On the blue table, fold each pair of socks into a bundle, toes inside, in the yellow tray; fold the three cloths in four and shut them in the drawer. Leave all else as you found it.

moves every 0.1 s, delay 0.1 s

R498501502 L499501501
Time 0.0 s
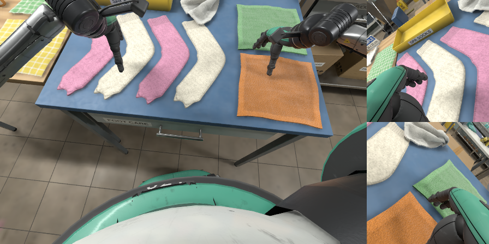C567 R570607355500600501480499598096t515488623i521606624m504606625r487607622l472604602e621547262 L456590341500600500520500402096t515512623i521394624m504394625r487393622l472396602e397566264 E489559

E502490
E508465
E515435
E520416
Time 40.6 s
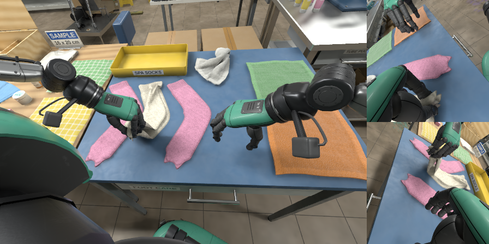C553 R525593304500600500409500541063t515507624i521586625m504586625r488586622l472590609e606551235 L457599320500600492400500499002t515467625i521451625m506448626r487452622l473451610e385506274 E529545

L507496518491502500500
L505499512493502500500
L503500507496501500500
L501500502
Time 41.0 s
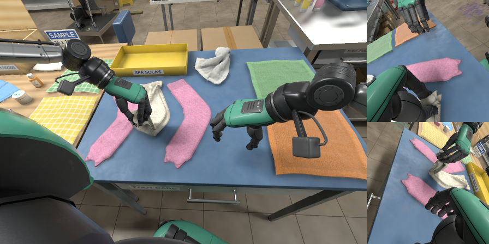C553 R525593304500600500409500541063t515507624i521586625m504586625r488586622l472590609e607551235 L460597327500598480400500502002t515467625i521451625m506448626r487452622l473451610e385514281 E529545

L499500499
hold
hold
L500501502498501500500
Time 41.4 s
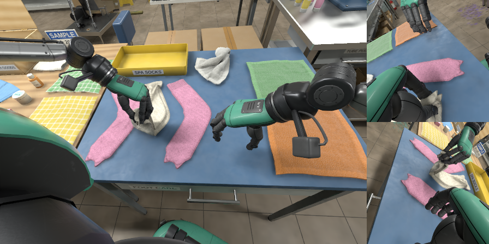C553 R525593304500600500409500541063t515507624i521586625m504586625r488586622l472590609e606551235 L460597328500598479400500502002t515467625i521451625m506448626r487452622l473451610e385514282 E529545

L501501507495501500500
L501501512492500500500
L501502516490500501500
L502503520489500501500
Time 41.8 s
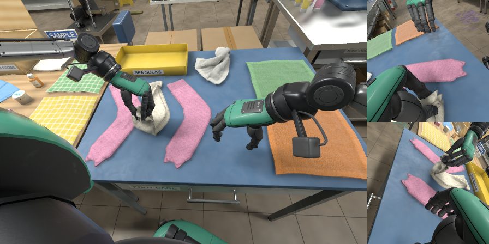C553 R525593304500600500409500541063t515507624i521586625m504586625r488586622l472590609e606551235 L462597334499594467400500502002t515467625i521451625m506448626r487452622l473451610e386526288 E529545

L503504522488500500500
L503505523488500500500
L504506522488500501500
L504509521489500501500
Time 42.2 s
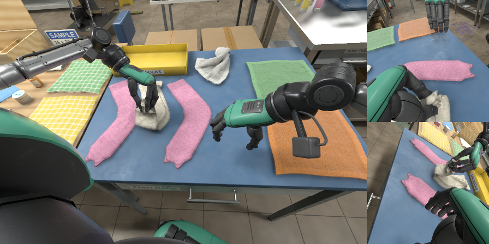C553 R525593304500600500409500541063t515507624i521586625m504586625r488586622l472590609e607551235 L463599344499586450400500501002t515467625i521451625m506448626r487452622l473451610e395549296 E529545

L504512519490501500500
L504514517491501500500
L503517514493501501500
L502516511495500501500
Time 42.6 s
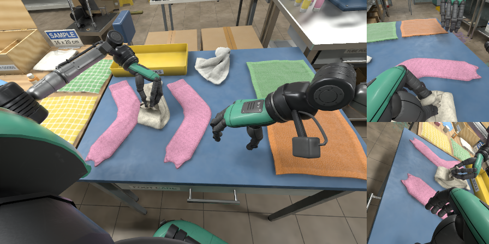C553 R525593304500600500409500541063t515507624i521586625m504586625r488586622l472590609e606551235 L465605352499579439400500502002t515467625i521451625m506448626r487452622l473451610e408560304 E529545

L501515508496500500500
L500511504497500500500
L500507501
L499504499
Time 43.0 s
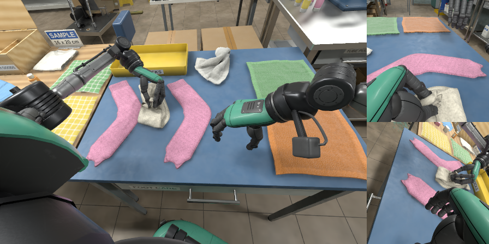C553 R525593304500600500409500541063t515507624i521586625m504586625r488586622l472590609e606551235 L465609354499576435400500502002t515467625i521451625m506448626r487452622l473451610e415563308 E529545

L499502498
hold
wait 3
L501503498
L502505500
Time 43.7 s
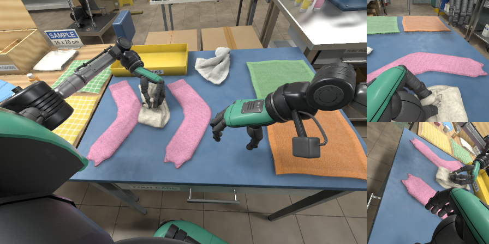C553 R525593304500600500409500541063t515507624i521586625m504586625r488586622l472590609e606551235 L465609354499577436400500502002t515467625i521451625m506448626r487452622l473451610e416563308 E529545

L503506500
L503507500
L502505499500500500500
L500504498
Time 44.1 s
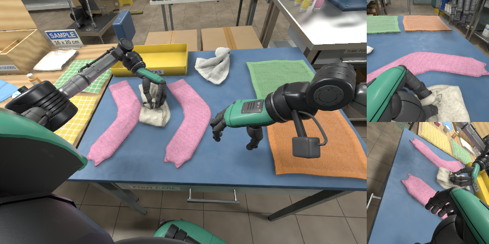C553 R525593305500600500409500541063t515507624i521586625m504586625r488586622l472590609e606551236 L467611356499577436400500502002t515467625i521450625m506448626r488456620l473451610e418563309 E529545

R499501500
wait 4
Lt505457478l499500500
Lt504466484i499514493m499505496r498491503l498495501
Lt501491496i500493500m498488500r498476504l497483502
